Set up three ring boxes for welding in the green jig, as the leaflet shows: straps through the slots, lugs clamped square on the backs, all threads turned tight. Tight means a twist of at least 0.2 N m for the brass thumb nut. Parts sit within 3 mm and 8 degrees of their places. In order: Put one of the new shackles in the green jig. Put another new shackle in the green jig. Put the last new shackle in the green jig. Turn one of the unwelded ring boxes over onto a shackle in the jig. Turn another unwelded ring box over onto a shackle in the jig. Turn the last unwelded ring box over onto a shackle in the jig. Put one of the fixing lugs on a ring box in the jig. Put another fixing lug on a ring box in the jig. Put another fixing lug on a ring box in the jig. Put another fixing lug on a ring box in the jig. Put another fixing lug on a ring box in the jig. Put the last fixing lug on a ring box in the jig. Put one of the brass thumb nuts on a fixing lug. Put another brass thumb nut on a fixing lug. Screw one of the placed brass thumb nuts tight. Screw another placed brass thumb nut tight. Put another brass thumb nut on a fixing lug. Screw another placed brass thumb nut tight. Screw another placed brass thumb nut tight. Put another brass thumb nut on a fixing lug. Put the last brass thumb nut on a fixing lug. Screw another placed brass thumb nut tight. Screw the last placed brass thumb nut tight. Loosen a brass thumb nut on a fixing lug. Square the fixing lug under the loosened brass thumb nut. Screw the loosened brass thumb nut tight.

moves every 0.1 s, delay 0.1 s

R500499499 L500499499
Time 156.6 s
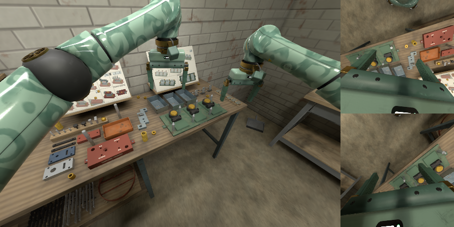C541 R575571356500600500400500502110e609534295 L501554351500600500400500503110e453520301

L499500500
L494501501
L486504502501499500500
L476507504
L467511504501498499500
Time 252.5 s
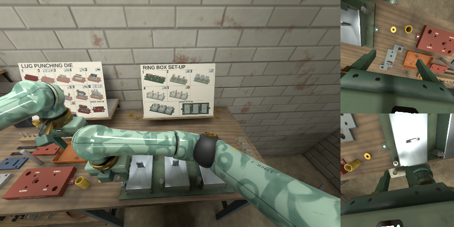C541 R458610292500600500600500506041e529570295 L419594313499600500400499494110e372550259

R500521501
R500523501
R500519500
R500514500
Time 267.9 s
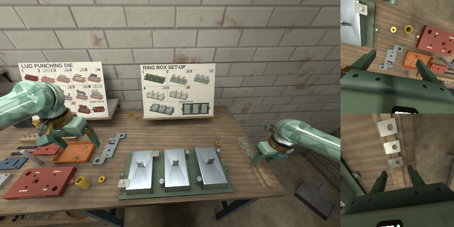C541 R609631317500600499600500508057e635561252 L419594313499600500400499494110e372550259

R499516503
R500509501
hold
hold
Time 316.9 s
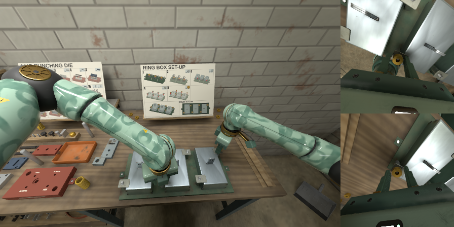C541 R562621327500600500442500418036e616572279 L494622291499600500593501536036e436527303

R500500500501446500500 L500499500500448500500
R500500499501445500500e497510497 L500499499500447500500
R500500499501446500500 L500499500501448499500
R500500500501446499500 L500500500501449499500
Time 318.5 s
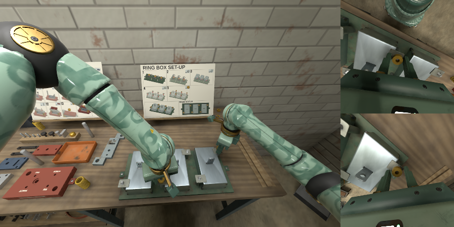C541 R562622327499600500548500588031e608586275 L494623291499600500406499467026e450511298

R500500499500521500500 L500499500500521501500
R500500499500544500500 L500500499500544501500
R500500499499554500500e506491503 L500500499499554500500
R500500499499556500500 L500500499499556501500
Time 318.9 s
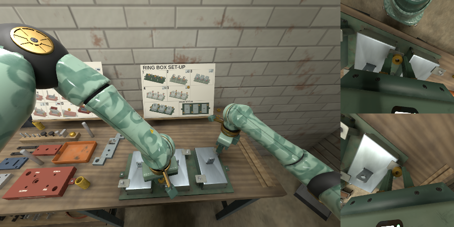C541 R562621327500600500566500575026e610585275 L494623291499600500401499489025e448512299

R500500500499555500500 L499500499499555501500
R501500500499556500500e505491503 L499500499499555501500
R501500500499555500500 L499500499499555502500
R501500500500555500500 L499500499499555502500
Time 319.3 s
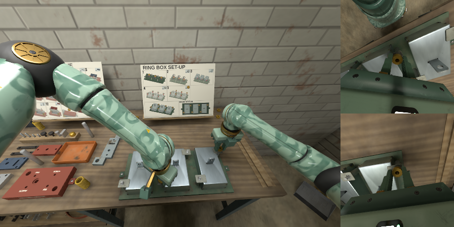C541 R562621327500600500600500501026e612581277 L495622291500600500425500566025e442518301

R501500500500556500500 L499500498499556502500
R501500500499556500500e503494502 L499501498500556501500
R501500500499556500500 L499501498500556501500
R501500500500555500500 L499501498499555501500
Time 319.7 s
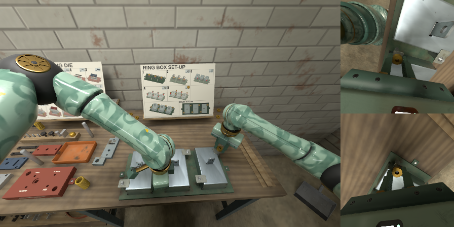C541 R562621327499600500568500426026e614577278 L495622291500600500499500600025e438523302

R501500499500555499500 L499501498499555501500
R501500499499556500500 L499501498499556501500
R501500499499556500500e502495502 L499501498499556502500
R501500499499556500500 L499501498499556502500
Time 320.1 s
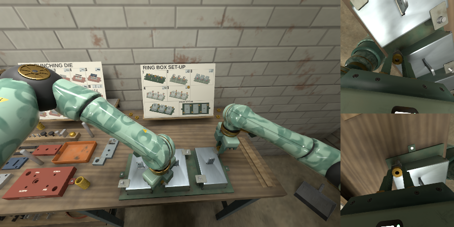C541 R562621327499600501491501400026e616573279 L495622291500600500573500568025e435528303

R501500499499555500500 L499501498498555501500
R501500499499556500500 L499501498498555501500
R501500499499556500500 L499501498499555501500
R501500499499555501500e501496501 L499501498499556501500
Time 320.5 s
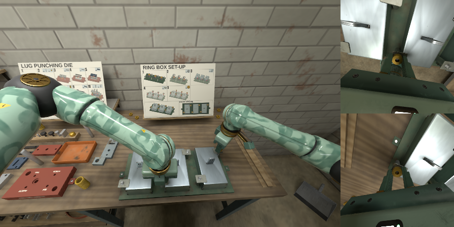C541 R562621327500600501420501440026e617570279 L495622292500600500600500491025e432532303

R501500499499555501500 L499501497499556502500
R501500499499555501500 L499501497499555502500
R501500499499556501500 L499501497498556501500
R500500499499556501500 L500501498498556501500
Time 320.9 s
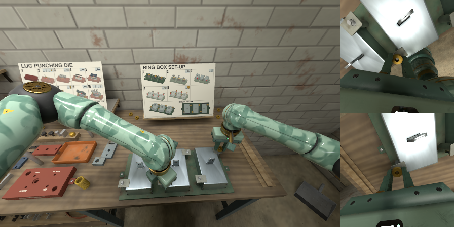C541 R562622327500600500402500519026e617568280 L494622291499600501560501420024e430537303

R500500499500556500500 L500501497499556501500
R500500499500552500500 L501502497498552500500
R500500499500532500500e501500499 L501502497498532500500
R500500499500512500500 L501501496499512500500
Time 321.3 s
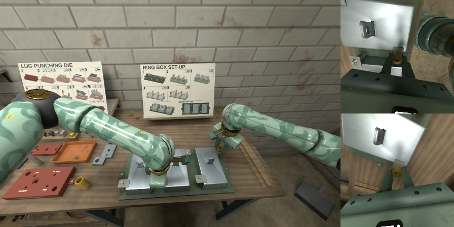C541 R562622327500600500447500585026e618565281 L494622292500600501483501401024e428541303

hold
hold
R500499499500500500510 L500501497499500500512
R500499499500497500500 L500500497499497500500
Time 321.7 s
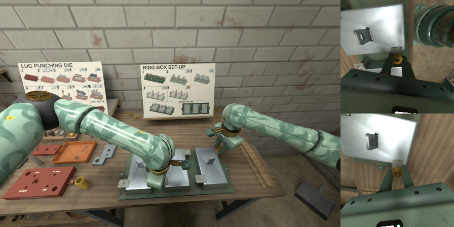C541 R562622327500600500456500590026e618565281 L494622292500600501472501404024e428542302

R500499499500478500500 L500500497500478500500
R500499499500456500500 L500499499500456500500
R500500500500447500500 L500500500500446500500
R500499500500445500500 L500500500501444500500
